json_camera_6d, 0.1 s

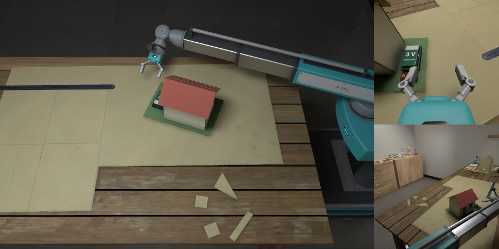R -164 -216 1529, -31 95 -9, -94 -29 19, 70. Camera 1233, 0 -55 -83
{"arm": {"position": [-0.164, -0.216, 1.529], "rotation": [-0.154, -0.142, -0.978, -0.938, -0.290, 0.190], "gripper": 0.070}}

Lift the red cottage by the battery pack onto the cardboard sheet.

{"arm": {"position": [-0.164, -0.231, 1.506], "rotation": [-0.155, -0.140, -0.978, -0.938, -0.290, 0.190], "gripper": 0.070}}
